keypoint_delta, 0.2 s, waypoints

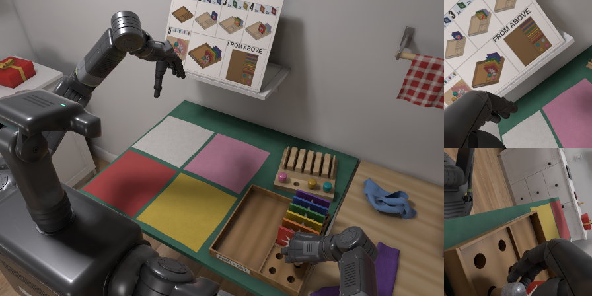R 190 888 518, 4 91 42, -99 -1 12, 23, tips 14 26 124, 24 64 125, 6 63 125, -10 43 56, -22 42 51. L -168 533 875, 0 100 0, -51 0 -86, 96, tips 15 12 123, 21 -106 124, 4 -106 125, -13 -107 122, -28 -104 102. Base. Camera 956, -2 67 74, 100 3 0

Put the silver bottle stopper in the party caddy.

R501505500486500501514500498t502511498i499496499m500493498r500499501l500500500 L500500500 B500500500
